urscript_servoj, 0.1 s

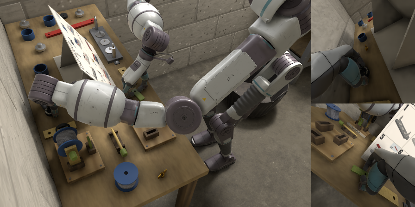R joints 77 37 -77 130 22 -86 68, 550 21 -1, 1 0 -100, 96 29 1, 8, tips 25 37 133, 27 76 135, 9 54 84. L joints 84 15 -43 62 68 -74 -43, 894 14 20, 0 0 -100, -34 94 0, 41, tips 22 -26 153, 30 -88 155, 6 -88 154. Torso joints 422. Base. Camera 780 831 933, -24 -60 -76, -94 34 3
servoj([1.3522, 0.6408, -1.3463, 2.2656, 0.3807, -1.4969, 1.1832]) # right
rq_move(238) # right
set_thumb([0.025, 0.037, 0.133]) # right
set_index([0.027, 0.076, 0.135]) # right
set_middle([0.009, 0.054, 0.084]) # right
servoj([1.4722, 0.2683, -0.7521, 1.0890, 1.1947, -1.2871, -0.7536]) # left
rq_move(167) # left
set_thumb([0.022, -0.026, 0.153]) # left
set_index([0.030, -0.088, 0.155]) # left
set_middle([0.006, -0.088, 0.154]) # left
set_torso([0.422])
set_base([0.000, 0.000, 0.0000])

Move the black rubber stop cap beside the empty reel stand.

servoj([1.3521, 0.6407, -1.3467, 2.2646, 0.3811, -1.4964, 1.1827]) # right
rq_move(255) # right
set_thumb([0.025, 0.042, 0.130]) # right
set_index([0.028, 0.069, 0.132]) # right
set_middle([0.009, 0.054, 0.081]) # right
servoj([1.4726, 0.2680, -0.7539, 1.0868, 1.1930, -1.2879, -0.7545]) # left
rq_move(198) # left
set_thumb([0.022, -0.037, 0.151]) # left
set_index([0.030, -0.079, 0.153]) # left
set_middle([0.006, -0.083, 0.153]) # left
